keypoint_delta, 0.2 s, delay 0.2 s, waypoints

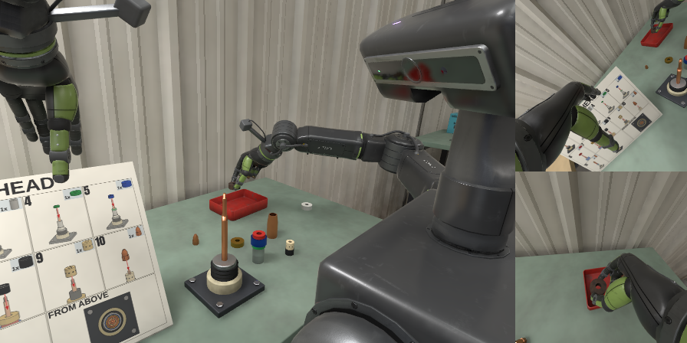R -57 316 871, -48 87 -13, -25 0 97, 17, tips 15 24 124, 16 67 125, 7 45 63, -10 43 56, -22 42 51. L -238 111 376, -1 100 1, 42 1 -91, 96, tips 15 12 123, 21 -106 124, 4 -106 125, -13 -107 122, -28 -104 102. Base. Camera 429, 1 30 95, 100 -3 0

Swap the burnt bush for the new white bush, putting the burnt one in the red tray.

R501534539492500529504500501t502511497i502488497m500500499r500500500l501499500 L500500500499500500499500500 B500500500
